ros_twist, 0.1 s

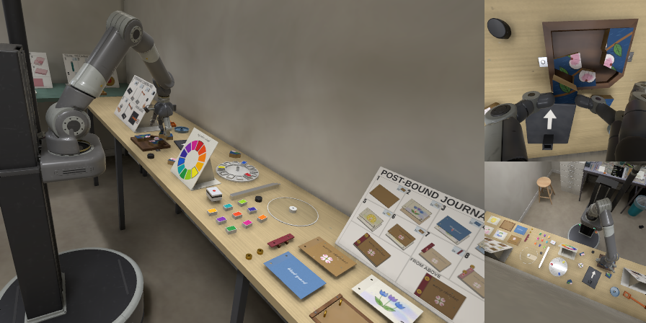R 500 329 79, 4 7 -100, -3 100 7, 33, tips 0 -30 158, 30 122 159, 0 27 160, -30 126 155. Base. Camera 49 -1183 625, 49 77 -40, 86 -49 12

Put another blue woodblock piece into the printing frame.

twist: {linear: {x: -0.009, y: -0.003, z: -0.060}, angular: {x: -0.06, y: 0.08, z: 0.17}}
gripper: {position: 0.018}
thumb: {thumb_x: 0.000, thumb_y: 0.000, thumb_z: 0.000}
index: {index_x: 0.000, index_y: 0.000, index_z: 0.000}
middle: {middle_x: 0.000, middle_y: 0.000, middle_z: 0.000}
ring: {ring_x: 0.000, ring_y: 0.000, ring_z: 0.000}
cmd_vel: {linear: {x: 0.000, y: 0.000}, angular: {z: 0.00}}
